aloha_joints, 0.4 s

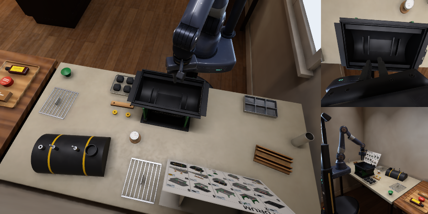R joints 27 15 110 0 56 -37, 347 -145 997, 0 0 -100, 17 -99 0, 20. Torso joints 521. Base. Camera 818 -218 1630, -47 0 -88, -3 100 1
[0.468, 0.253, 1.920, -0.003, 0.972, -0.639, 0.18, 0.521, 0.000, 0.000, 0.000]

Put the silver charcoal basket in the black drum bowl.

[0.157, 0.174, 2.019, -0.004, 0.953, -0.625, 0.18, 0.521, 0.000, 0.000, 0.000]
